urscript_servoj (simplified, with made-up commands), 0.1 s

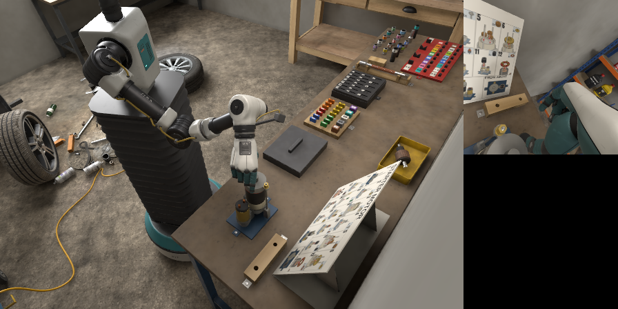R joints 41 5 81 -40 -105 59, 539 -386 238, 2 -12 -99, 19 -97 12, 30, tips 15 16 124, 15 78 125, 6 44 74, -10 40 66, -22 39 59. Torso joints 441. Base. Camera 684 -927 970, -23 64 -73, 97 24 -10
servoj([0.7231, 0.0906, 1.4196, -0.7041, -1.8392, 1.0257])
rq_move(174)
set_thumb([0.015, 0.016, 0.124])
set_index([0.015, 0.078, 0.125])
set_middle([0.006, 0.044, 0.074])
set_ring([-0.010, 0.040, 0.066])
set_little([-0.022, 0.039, 0.059])
set_torso([0.441])
set_base([0.000, 0.000, 0.0000])

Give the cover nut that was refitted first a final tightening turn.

servoj([0.5893, 0.2290, 1.6772, -0.5355, -1.8880, 0.8964])
rq_move(171)
set_thumb([0.015, 0.015, 0.124])
set_index([0.015, 0.079, 0.125])
set_middle([0.006, 0.044, 0.073])
set_ring([-0.010, 0.040, 0.065])
set_little([-0.021, 0.039, 0.059])
set_base([0.000, 0.000, 0.0001])
